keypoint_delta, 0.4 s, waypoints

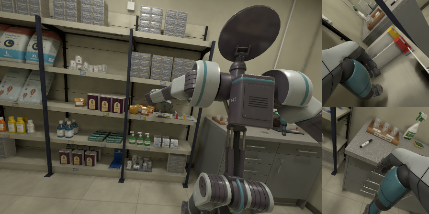R 935 246 848, -15 99 -3, 6 4 100, 119, tips 21 -14 152, 30 130 154, 6 130 155. L 135 318 1481, 15 96 23, -98 17 -9, 29, tips 21 -33 153, 30 -83 155, 6 -83 154. Base. Camera 403, 2 20 98, 99 -12 0

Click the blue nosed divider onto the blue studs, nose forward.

R500500500t500500500i500500500m500500500 L433505504478493520487498520t500501500i500500500m500500500 B500500500
